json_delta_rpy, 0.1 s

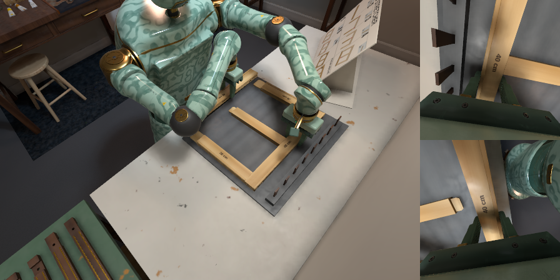R 375 42 44, 0 0 -100, -100 1 0, 40. L 687 41 23, 1 -1 -100, -100 1 -1, 40. Base. Camera 835 -448 688, -44 36 -82, 70 71 -7

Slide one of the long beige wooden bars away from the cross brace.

{"right": {"position": {"x": 0.6, "y": 0.7, "z": -6.1}, "grip": 0.01}, "left": {"grip": 0.27}}
